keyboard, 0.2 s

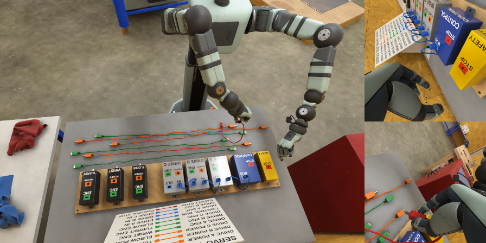R 288 746 431, 2 99 -11, 97 1 26, 2, tips 13 29 105, 13 50 105, 5 38 53, -8 36 47. L 484 784 277, 26 75 -61, 92 0 40, 20, tips 12 -16 104, 12 -63 106, 5 -36 62, -8 -34 56. Base. Camera 1778, 4 87 49, 100 -4 0

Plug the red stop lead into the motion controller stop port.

R> d17 f15 s32 k7 e2 l2 x2
